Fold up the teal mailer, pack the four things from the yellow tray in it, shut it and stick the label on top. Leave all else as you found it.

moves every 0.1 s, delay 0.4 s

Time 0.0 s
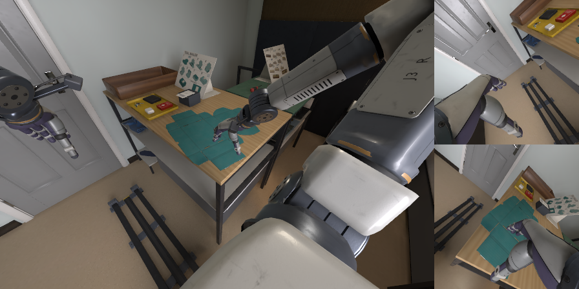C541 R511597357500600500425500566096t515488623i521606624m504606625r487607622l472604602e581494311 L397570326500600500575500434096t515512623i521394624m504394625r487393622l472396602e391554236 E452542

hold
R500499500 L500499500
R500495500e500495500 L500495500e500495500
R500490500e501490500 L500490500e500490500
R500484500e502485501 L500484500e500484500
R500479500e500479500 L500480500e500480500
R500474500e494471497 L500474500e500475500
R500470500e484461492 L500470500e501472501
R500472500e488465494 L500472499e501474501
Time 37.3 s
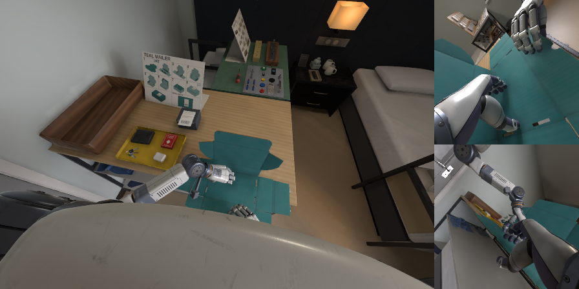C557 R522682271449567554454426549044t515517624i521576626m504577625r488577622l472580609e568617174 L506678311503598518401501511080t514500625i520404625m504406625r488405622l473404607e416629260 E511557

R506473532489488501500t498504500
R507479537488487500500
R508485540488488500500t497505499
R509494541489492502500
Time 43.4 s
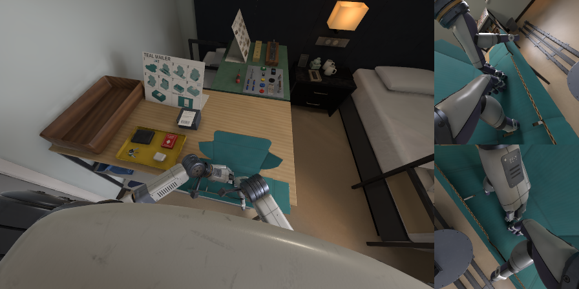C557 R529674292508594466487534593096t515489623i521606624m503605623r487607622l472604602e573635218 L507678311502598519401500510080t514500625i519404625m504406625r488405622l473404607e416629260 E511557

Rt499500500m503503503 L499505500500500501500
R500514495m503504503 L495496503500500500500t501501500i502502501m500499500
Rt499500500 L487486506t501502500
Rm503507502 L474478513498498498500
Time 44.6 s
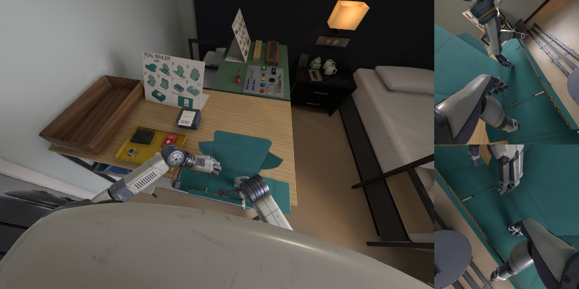C557 R529673292508594468488533594096t515489623i521606624m504603626r487607622l472604602e573635217 L483666319510599508401510497074t515496625i521407626m504407625r488405622l473405607e397618259 E511557

Rt500502500 L473511538490490493500t500494500i500502500m500502500l499497499
Rm504512499 L495520549492491493500t500503499i500499499m500500501l499498499
L511524553493493495500t500496500i500504500m500502500r500501500
Rm504512499 L526522540495495497500t500503499i500499500m500501500r500501500
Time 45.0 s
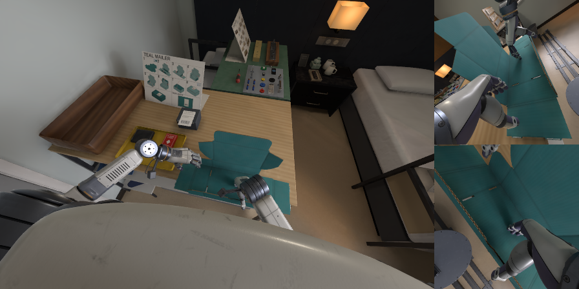C557 R529673292508594468488533594096t515491623i521606624m504604626r487607622l472604602e573635217 L462664324519598498404519481070t515494625i521409626m504409625r488406622l473409608e388610256 E511557

L539515516t500503500i500501500m500499500
Rm504513499 L536508491i500499500l499497499
Rm504514499 L518501476
L501499468500498500500
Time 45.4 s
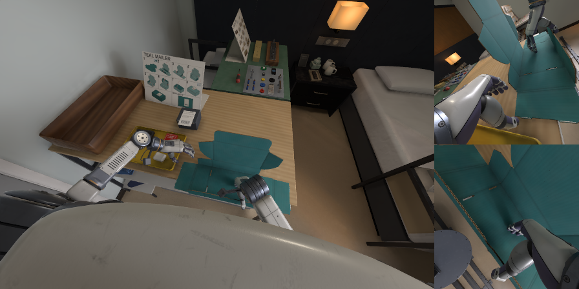C557 R529673291508594467488533593096t516492623i521606624m504604625r487607622l472604602e573635217 L464671341527596491408524470068t515493625i521410626m504411625r488408622l473410609e398617267 E511557

Rm503514499 L496499464500496500500
L504500463499492500500
Rm503515499 L512501463498488500500
L522501466497485500500i501501500
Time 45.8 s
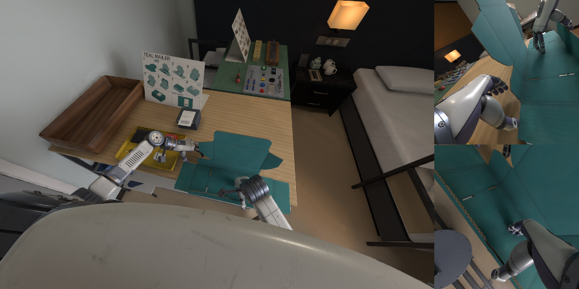C557 R529673291508594467488533593096t516492623i521606624m504605625r487607622l472604602e572635217 L472672336527596491408523469073t515497625i521409626m504409626r488408622l473409609e399619264 E511557

Rm504516498 L529501470496483500500
L535500477496482499500
L538500486497482499500e536522466
Rm504516498 L538500495498483499500e545525470
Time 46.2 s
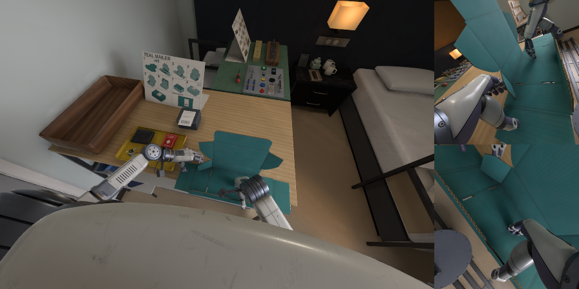C557 R529673291508594467488533593096t515492623i521606624m504605625r487607622l472604602e573635217 L475672322528596493412523458073t515497625i520409626m504409626r488408622l473409609e396617250 E511557

L536501504498485500500e548523479
Rm504516498 L527501507498490500500e538516489
Rm504516498 L515501507499495500500e522509496
hold
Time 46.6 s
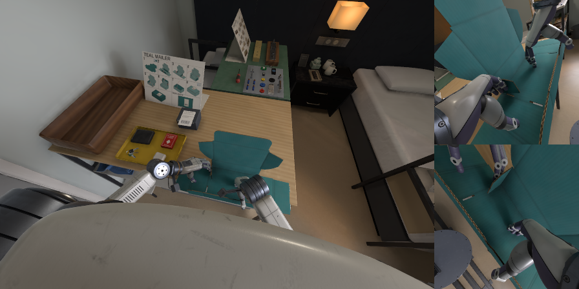C557 R529673291508594467488533593096t515492623i521606624m504605625r487607622l472604602e573635217 L488672314530595496424521438072t515497625i521410626m504410626r488408622l473409609e407624237 E511557

Ll500496499
L491502502r499496500
L474501497r499495500l500496498
L457501500l500497499
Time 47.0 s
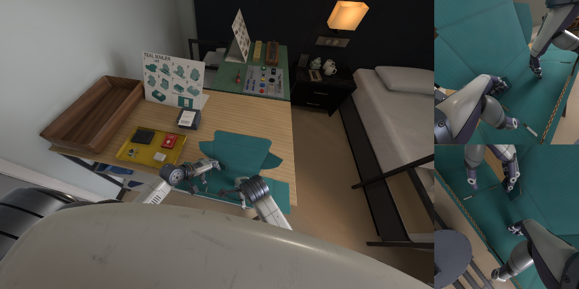C557 R529673292508594467488533594096t515492623i521606624m504606625r487607622l472604602e573635217 L496672315531595498433521428073t515497625i521410626m504409626r488412622l472410609e417629234 E511557

L451501508r500499500l500499500
L460502515r500501500l500502501
L478502512r500502500l500502501
hold
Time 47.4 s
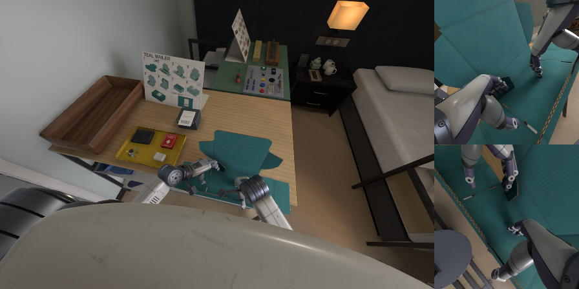C557 R529673291508594467488533594096t516492623i521606624m504606625r487607622l472604602e572635217 L488671314531595498433521429073t515497625i521410626m504409626r487407622l472406607e409625232 E511557

hold
hold
hold
hold
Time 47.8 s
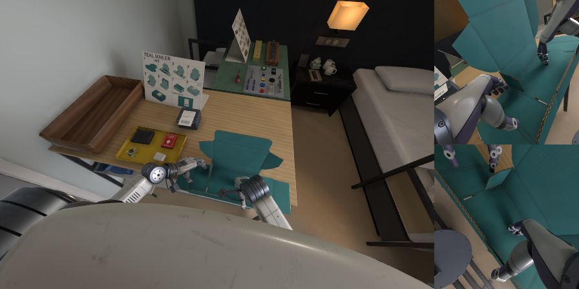C557 R529673291508594467488533594096t515491623i521606624m504606625r487607622l472604602e573635217 L478672317531595498433521429073t515497625i521410626m504409626r487408622l472407608e401620235 E511557

L500502503
Rt500501501 L500502504
L500502504
hold
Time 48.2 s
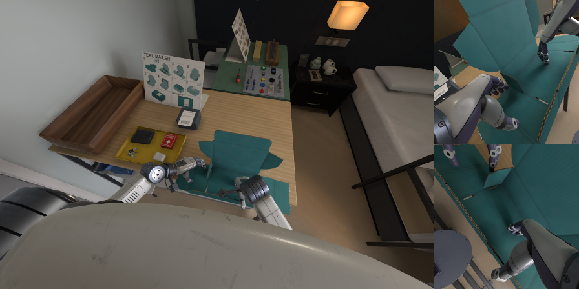C557 R529673291508594467488533594096t515491623i521606624m504606625r487607622l472604602e573635217 L478672317531595498433521429073t515497625i521410626m504409626r487409622l472407608e401620235 E511557

hold
hold
Rm504516498
hold
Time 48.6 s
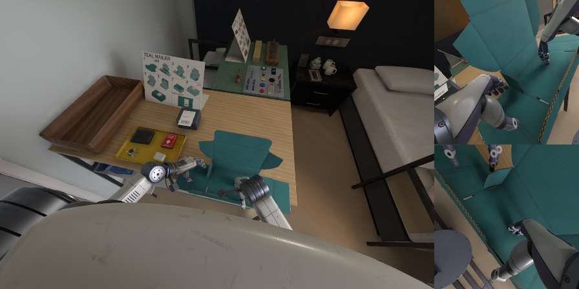C557 R529673291508594467488533594096t515491623i521606624m504606625r487607622l472604602e573635217 L478672317531595498433521429073t515497625i521410626m504409626r487409622l472407608e401620236 E511557

L498502503
L483500503500502501500e488491501
L463498503502504503500
L449497495503507505500
Rm504516497 L448497483503508506500
L458499467503509506500
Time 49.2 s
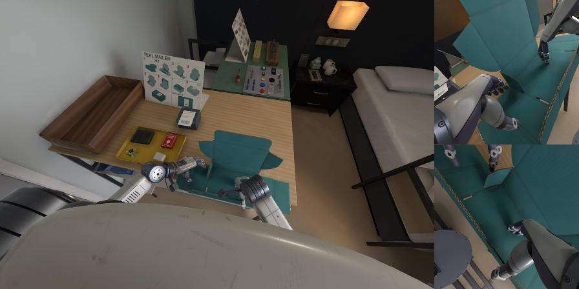C557 R529673291508594467488533594096t515491623i521606624m504606625r487607622l472604602e573635217 L476672317531595498432521429073t515497625i521410626m504409626r487409622l472407608e399619236 E511557

L471500455504508506500e474459472
Rt501501500 L481501448504508506500e481461468
L485502446503508506500e485462469
Rm504516498 L494502449503509506500e492470472
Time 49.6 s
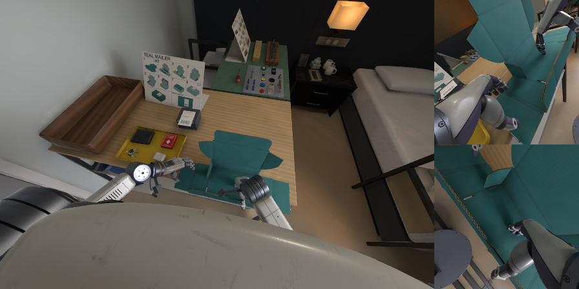C557 R529673291508594467488533594096t515491623i521606624m504606625r487607622l472604602e573635217 L460671313525597499425519436073t515497625i521410626m504409626r487409622l472407608e384604233 E511557

L507503454503509505500e503485470
L525502469503508505500
L536501488503507505500
Rt499501500m504515498 L531499511
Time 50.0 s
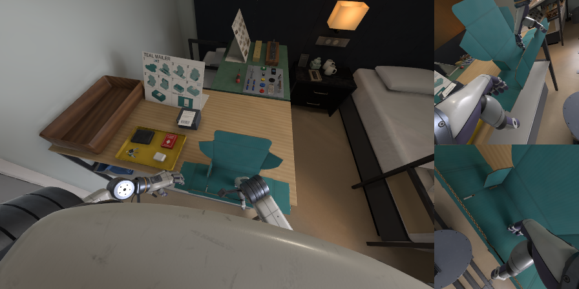C557 R529673291508594467488533593096t516492623i521606624m504607625r487607622l472604602e573635217 L452671293517598503418516445073t515497625i521410626m504409626r487409622l472407608e378590222 E511557

L516499528500502502500
L506499537
L506499539
L512499537499502499500e508524530
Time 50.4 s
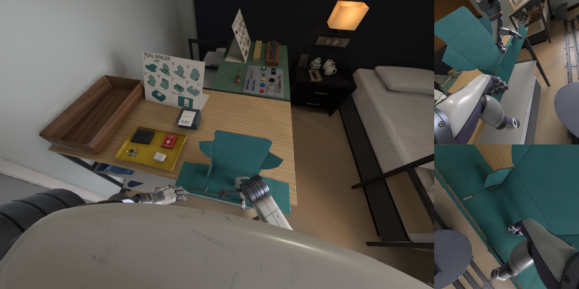C557 R529673292508594467488533594096t516491623i521606624m504607625r487607622l472604602e573635217 L462671284511599506412512455073t515497625i521410626m504409626r487409622l472407608e386597214 E511557

Rt500498501 L519499534499505498500e510525534
Rt500496500 L526500529498510497500e510524540
Rm504515499 L530501525497513497500
L532502517496516496500
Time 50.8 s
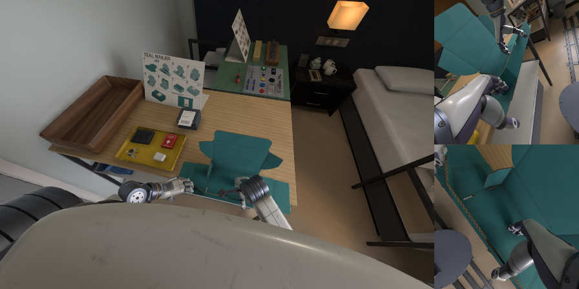C557 R529673291508594467488533593096t515492623i521606624m504606625r487607622l472604602e573635217 L464670294510599505411511456072t515497625i521410626m504410626r487409622l472407608e389606224 E511557

Rm504514499 L533502509496517496500m500499499
L530502499496516496500
L526502492496514497500
Rm504516498 L519502488497509498500i499498499
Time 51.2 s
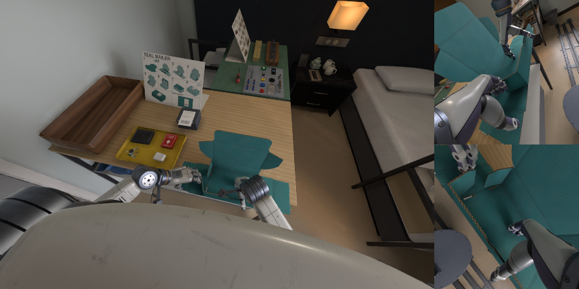C557 R529673291508594467488533593096t515487623i521606624m504606625r487607622l472604602e573635217 L474670304514599501406513467072t515497625i521410626m504410626r487409622l472407608e393614240 E511557

L513501488498505499500
L507501492m500500501
Rt500502500 Li500498500
Rm504516497 L498500502502494499500
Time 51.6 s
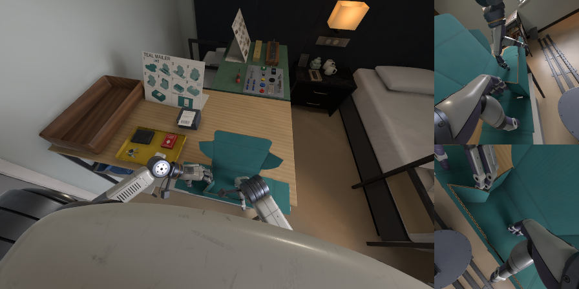C557 R529673291508594468488533594096t515487623i521606624m504606626r487607622l472604602e573635217 L486671302518598493402517487072t515497625i521410626m504409625r487409622l472407608e397618248 E511557

L494499504504487498500i501499501
Rt499501500 L491498504506482498500e498495463
Rt499502501 L490497504507481498500
Rt499503501 L486495506506483498500i501501500
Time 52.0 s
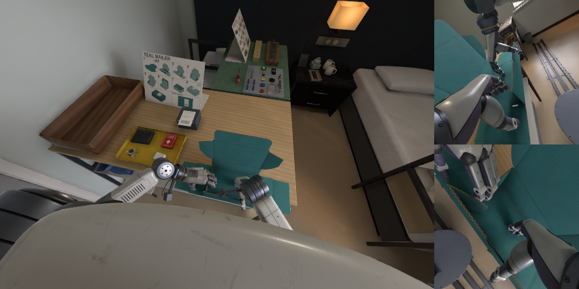C557 R529673291508594468488533594096t516488623i521606624m504606626r487607622l472604602e573635217 L487671300518598492402517488073t515497625i520409625m504409626r487409622l472407608e397619247 E511557

Rm504516498 L481492509505486498500
Rt500504501 L472486509503491499500
Rt500503500 L466482506
L472486503i499500500
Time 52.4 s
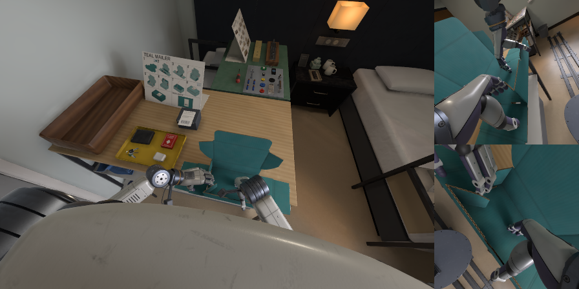C557 R529673291508594467488533594096t515488623i521606624m504607625r487607622l472604602e573635217 L484669301521598504408521468074t515497625i521408626m504409626r487409622l472407608e397616233 E511557

hold
L497500502
Rt500501501
hold
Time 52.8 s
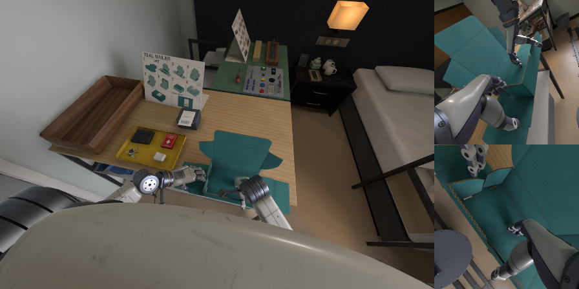C557 R529673291508594467488533593096t515491623i521606624m504606625r487607622l472604602e573635217 L474664303522597510412524459073t515497625i522409626m504409626r487409622l472407608e388608230 E511557

Rt500502501
Rt500501500
hold
Rt500501500
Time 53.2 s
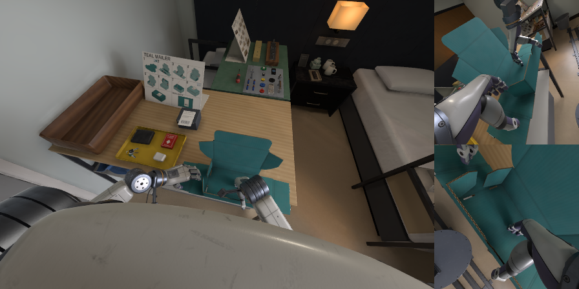C557 R529673291508594467488533594096t515491623i521606624m504606625r487607622l472604602e573635217 L472663303521597510412524460073t515497625i521409626m504409626r487409622l472407608e387607230 E511557

hold
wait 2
Rm504515498
hold
hold
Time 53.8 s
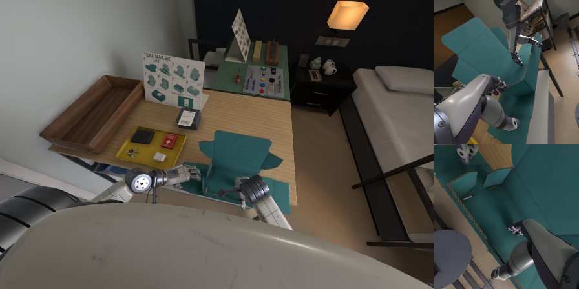C557 R529673291508594468488533594096t516492623i521606624m504606625r487607622l472604602e573635217 L472663303521597510412524460073t515497625i521409626m504409626r487409622l472407608e387607230 E511557

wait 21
Rt501500500
hold
hold
Rm504514499
Rt500501500
Rt499501500
hold
Rt499500500
Rm504515498
hold
hold
hold
Rm504516498
hold
hold
hold
hold
hold
hold
hold
hold
Rm503516497
hold
Rm504517497
hold
hold
Rt500501500
Rm504516498
hold
Rt500501501
hold
hold
Rt500501500m504515498
hold
hold
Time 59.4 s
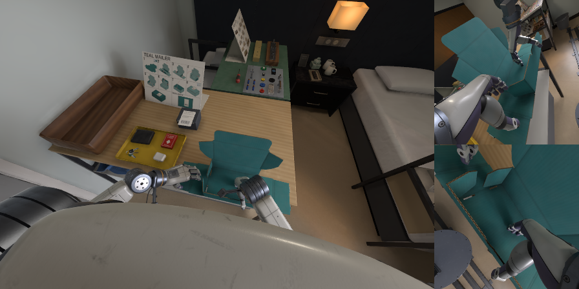C557 R529673291508594467488533594096t516491623i521606624m504606625r487607622l472604602e573635217 L472663303521597510412524460073t515497625i521409626m504409626r487409622l472407608e387607230 E511557

Rt500501500
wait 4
Rm504514499
hold
hold
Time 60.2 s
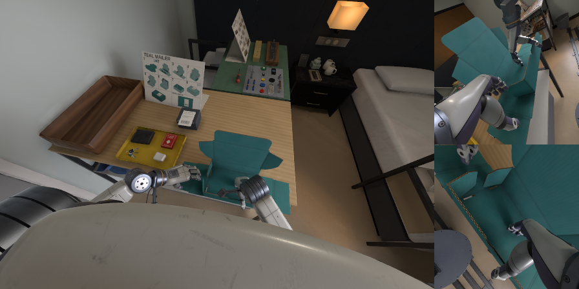C557 R529673291508594468488533594096t516491623i521606624m504606625r487607622l472604602e573635217 L472663303521597510412524460073t515497625i521409626m504409626r487409622l472407608e387607230 E511557

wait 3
L484503496502501495500t500501500i500499500r500499500l500499500e485481495
L467506491503501491500t500502500i500498500m500499500r500498500l500498499e479468484
L454510488504500488500e491474466
Rm503515498 L453512490505500486500e516495452
L455514490507500484500t500501500i500499500m500498500r500498500l500497499
Rm504516498 L454519493508500483500
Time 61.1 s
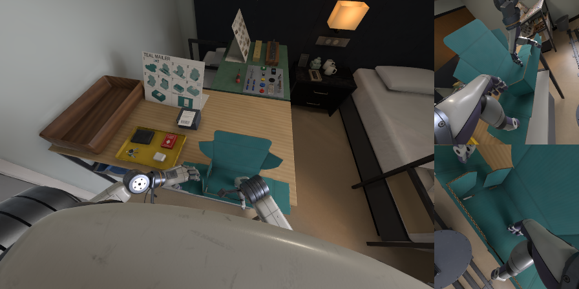C557 R529673291507594468488533594096t516491623i521606624m504606625r487607622l472604602e572635217 L467663300527596512413529461074t515498625i521408626m504409626r487408622l472408608e383601227 E511557

L452527496508500481500t500502500i500498500m500498500r500498500l500496499
L451535501508501480500
Rt499501500 L456541504508501480500t500502500i500498500m500498500r500498500l500498499
L470547506507501483500
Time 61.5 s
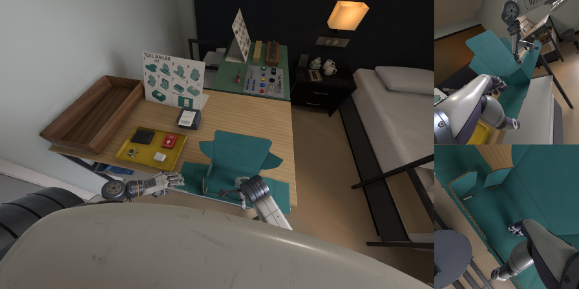C557 R529673292508594468488533594096t516491623i521606624m504606625r487607622l472604602e573635217 L450668296544587520420548465078t515499625i521407626m504407626r487406622l473406608e391602212 E511557

L484551506506500486500l499497499
Rt500502501m504515498 L501547506503500491500
L513539506
L524525506e513513517
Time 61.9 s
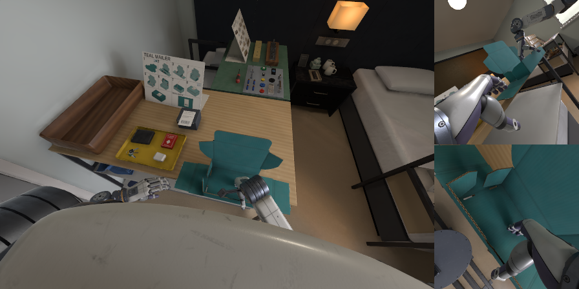C557 R529673291508594468488533594096t515491623i521606624m504606625r487607622l472604602e573635217 L434683297566569529437572473082t515502625i521405626m504405626r487404622l473406607e401615219 E511557

Rt500501500 L528513506e510507503
L525504506
L519501505
L511500504500500500500
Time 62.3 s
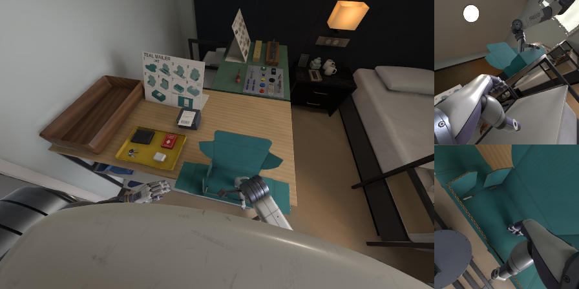C557 R529673291508594467488533594096t515491623i521606624m504606625r487607622l472604602e573635217 L438695298570564531441577474082t515502625i521405626m504405626r487404622l472403606e409624232 E511557

hold
hold
hold
Lm500499499
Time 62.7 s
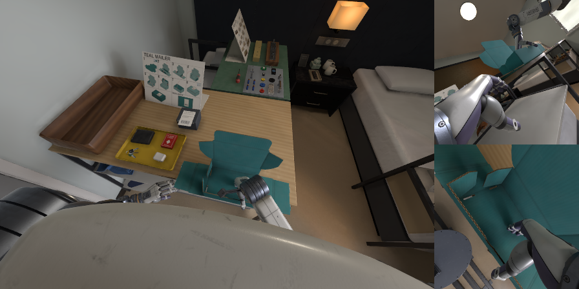C557 R529673291508594468488533594096t516492623i521606624m504606625r487607622l472604602e573635217 L446696299570565530441576474082t515502625i521404626m504405626r487404622l472403606e411625231 E511557

hold
hold
Rm504516498 L500494503
L500482503499501501500
L500471503499502503500
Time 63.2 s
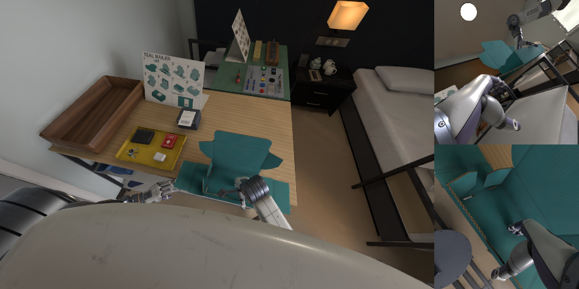C557 R529673291508594467488533594096t515491623i521606624m504606625r487607622l472604602e573635217 L446696299570564531441577474082t515502625i521404626m504404625r487404622l472403606e411625231 E511557

L500464502498504505500
L504458503497507507500e472476482
L508451506496510509500e465472489
L517449509497512511500m501498501e464472498
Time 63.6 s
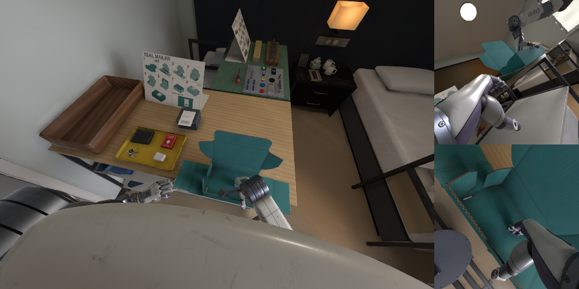C557 R529673291508594467488533594096t516491623i521606624m504606625r487607622l472604602e573635217 L446690300569566529439575475082t515502625i521405626m504404625r487404622l472403606e409623226 E511557

Rt499503501 L525450512497512511500e467475508
Rt498503501 L533456514498513510500
Rm505513498 L538461515498513509500
Rt497504501 L542468515499514508500m500498499
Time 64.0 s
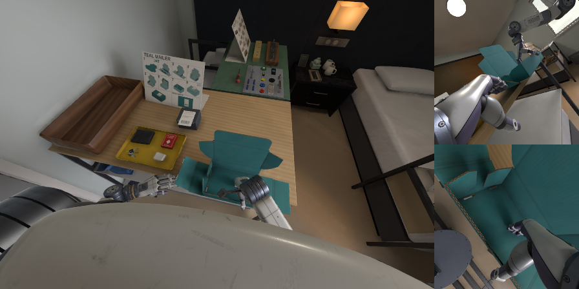C557 R529673291508594468488533594096t517490623i521606624m504608625r487607622l472604602e573635217 L448673301564575519428567479082t515502625i521405626m504405625r487404622l472403606e397613222 E511557

Rm505513498 L545474514499514508500t500501499
L546481512499513507500t500498500i500499500m499500500
L544487509500511506500t501491501i500503500m499503500r500502500l500502501
L540494507500508505500t501482501i500508500m500506500
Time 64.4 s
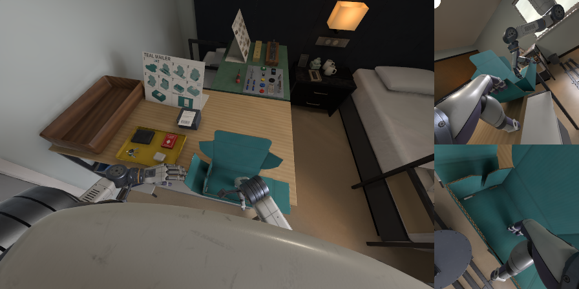C557 R529673291508594468488533594096t515490623i521606624m504607625r487607622l472604602e573635217 L461658304556583507418556491082t515502625i521406626m505403626r487404622l472403606e388608231 E511557

L537501506500507504500t501476500i500512500m500508500r500504500l500503501
L534507506500506504500t501475498i500513500m500509500
Rt500502500 L531513506500505504500t499509499i500496499m500503500r500504500l500503501
L527519505500505504500i500493499l500503501
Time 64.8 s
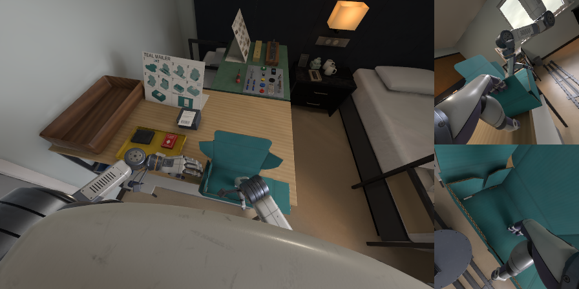C557 R529673291508594467488533593096t515490623i521606624m504607625r487607622l472604602e573635217 L478652307548588498413548504072t515494625i521410626m504405625r487405622l472404607e388611247 E511557

Rt500501500 L524524503500505504500t499515500i500494500m500501501r500507500l500503501
L518524503501505504500t500505499i500495499m500502500r500504500l500504501
Rt500501501 L512520503501503504500t500501500i500499500m500501500r500501500
L507516504501502504500t500496500i500502500m500501500r500503500l500505501
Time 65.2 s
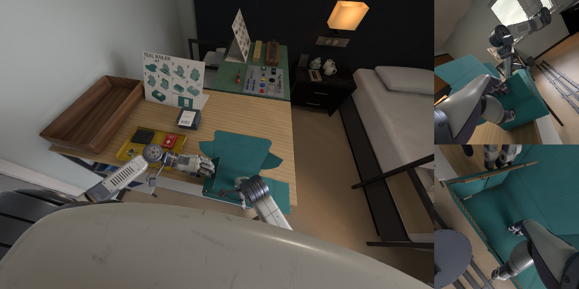C557 R529673291508594467488533593096t515492623i521606624m504607625r487607622l472604602e573635217 L490657308543590494411543511062t515491625i521415625m504412625r487410622l472408608e396617256 E511557

L505513504500501504500t501485499i500509500m500504500r500506500l500505500
Rt500502500 L503513505501500506500t502474496i500515499m500507499l500505500
L503515504502500510500t503463490i500521497m500512498r500506500l500505500
Rm505513499 L503516503502500512500t501476495i500514499m500509499r500504500l500504500
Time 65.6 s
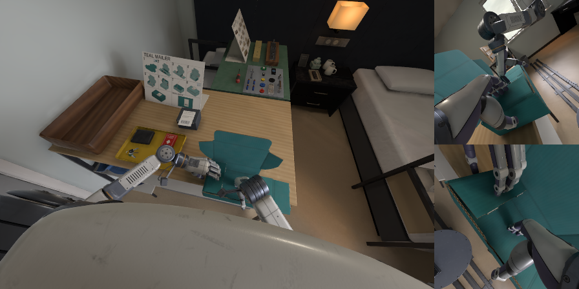C557 R529673291508594467488533593096t515490623i521606624m504607625r487607622l472604602e573635217 L495664309538592494409539516061t515491625i521414625m504414625r487414622l472413609e401620259 E511557

L504516501502500512500t500479495i500513498m500509499r500508500l500508500
L505514501501500508500m500505500
Rt500501501 L506510501500500504500t501491499i500504500m500501501
Lt501497500i500496501m500497501
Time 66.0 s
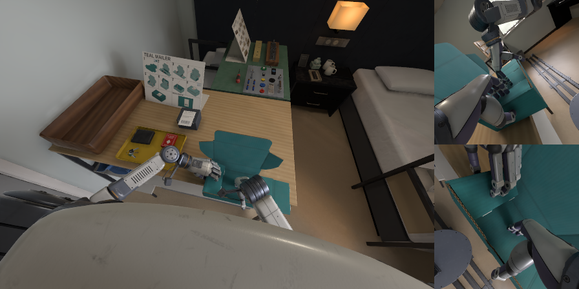C557 R530673292508594467488533594096t515492623i521606624m503606625r487607622l472604602e574635217 L494668310528596496406528517034t517474622i521427625m504425624r487421622l472419609e403621262 E511557

Lt500501501i500495501m500496501
Rt500501500 Lt500502501i500495501m500496501
Rt500502500 Lt500504501i500497501
L502502501i500497500m500498500
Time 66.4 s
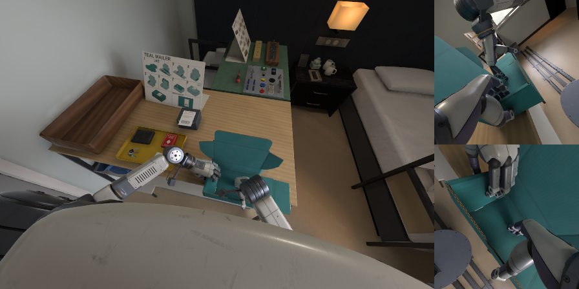C557 R529673292508594468488533594096t515491623i521606624m504606625r487607622l472604602e573635217 L494671310520598497404520517030t516475623i521431624m504428624r487427622l472425609e403621264 E511557

Lt500502500
L500502501500500501500t500498500i500500499
L500505502500500505500t500494499i500503500m500501500r500501499
Rm505514498 L499508502501500508500t501485497i500507499m500504499r500503499
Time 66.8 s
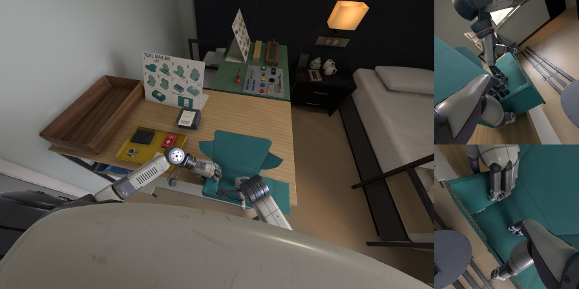C557 R529673291508594468488533594096t516491623i521606624m504606625r487607622l472604602e573635217 L495671309520598497404521517042t515481624i521425625m504424625r487427622l472425609e403621263 E511557

L499509503501500509500t503473493i499514498m500507499r501505499
L499508502501500507500t503469490i499516497m500508498
L500507502501500506500t503468489i499517496m500509498r501505499l501501500
Rm504515499 L502506501500500504500t503470488i500517495m500510498l501506500
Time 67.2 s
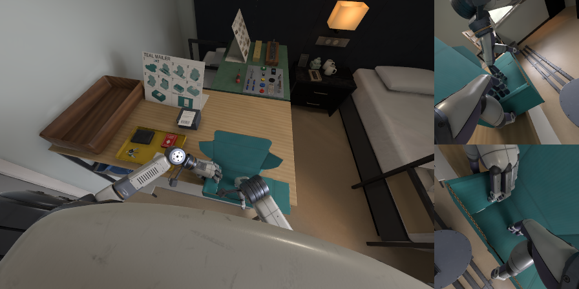C557 R529673291508594468488533594096t516492623i521606624m504606625r487607622l472604602e573635217 L494672309515599498403516517038t515478624i521426625m504424625r487427621l472425609e404622264 E511557

L503504501t503471488i500518494m500509498r500503500l500508500
Rt499501500 L502504501499500501500
L500504502t503470487m500507498
Rm505515498 Li499516495r500503500
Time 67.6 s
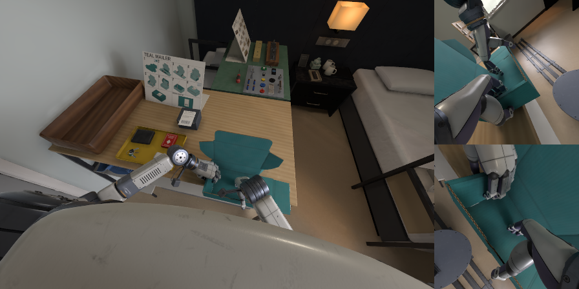C557 R529673291508594467488533594096t516492623i521606624m504606625r487607622l472604602e573635217 L493674310507600500402507517020t515468622i521434624m504433623r488432620l473427609e405622266 E511557

L499504502500500501500
Rm505515497 L499504502
Rt500501501 L498504502t503472488r500504499
L498504502
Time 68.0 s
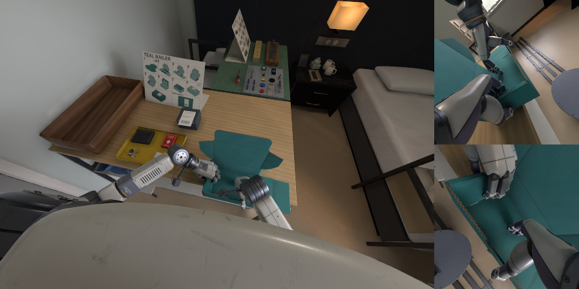C557 R529673292508594468488533594096t515492623i521606624m504606626r487607622l472604602e573635217 L492674310506600499402506517017t515467622i521436624m504435623r488434621l472433609e405621266 E511557

L497504503t503469487i500521493m500511498r500505499l500504500
Rt500501500 Lt502480493i500514496m500507499r500503499l500503500
Rm504514498 L498506502t500496498i500503499m500502499r500501500l501500500
L499508502t500503500i499497500m500497500r500498500l500496500
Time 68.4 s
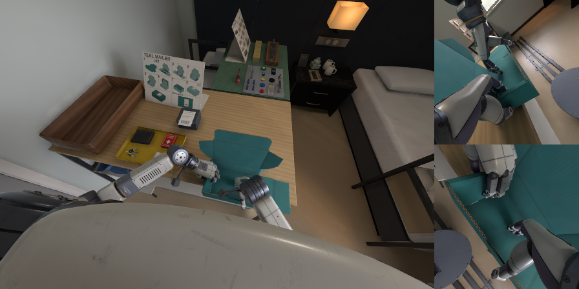C557 R529673291508594467488533594096t515491623i521606624m504607625r487607622l472604602e573635217 L492674310505600500402505517016t515466622i521436624m504434623r488434621l472433609e404621266 E511557

L500510502t500505500i499495500m500495500r500495500l500493500
L500511502
L501508502
L501506502
